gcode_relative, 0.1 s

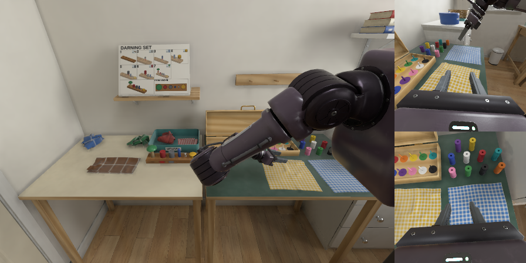R 491 -222 945, 53 0 -85, 0 -100 0, 44. L 430 81 949, 20 -92 -34, -98 -19 -6, 44. Base. Camera -285 457 1482, 88 3 -48, 3 -100 -2

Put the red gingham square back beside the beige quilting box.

T1 G91 G1 X0.1 Y-0.3 Z-0.1
T2 G91 G1 X0.1 Y-0.3 Z0.0
M100 (base) 0.3 9.5 0.0
